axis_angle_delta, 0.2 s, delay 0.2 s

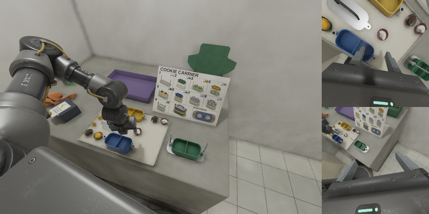R 433 -313 426, 45 55 -71, 77 -63 0, 110. L 405 348 123, 25 8 -96, 49 -87 5, 58. Base. Camera 123 35 709, 62 29 -73, 43 -90 0

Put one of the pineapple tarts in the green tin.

right position: 0.0 0.0 0.0
left position: -2.7 9.7 -2.1; rotation: -0.31 0.66 0.69 10.7
base: 0.0 0.0 0.0
